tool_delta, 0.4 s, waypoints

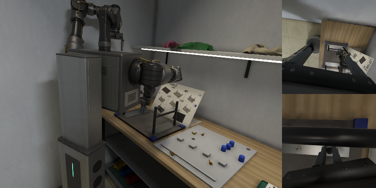R 42 538 1309, -22 96 16, 59 0 81, 19. L -201 45 1339, 0 100 0, 83 0 55, 110. Base. Camera 573, 2 29 96, 100 -6 0

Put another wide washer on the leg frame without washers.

R502502467499499505511 L500500500 B500500500
